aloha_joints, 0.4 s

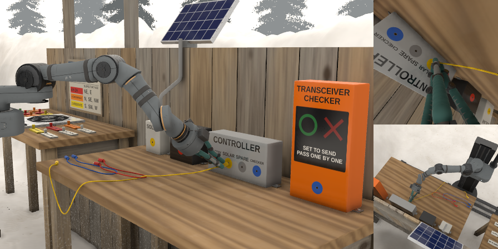R joints 24 34 76 63 75 45 -46, 680 -485 56, 79 -8 -61, -61 6 -79, 9. Torso joints 793. Base. Camera -397 -1595 452, 63 76 -16, 77 -64 0
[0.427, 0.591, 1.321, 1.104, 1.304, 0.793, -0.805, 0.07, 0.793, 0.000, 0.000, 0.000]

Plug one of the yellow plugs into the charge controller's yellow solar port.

[0.407, 0.614, 1.308, 1.124, 1.321, 0.788, -0.821, 0.00, 0.793, 0.000, 0.000, 0.000]
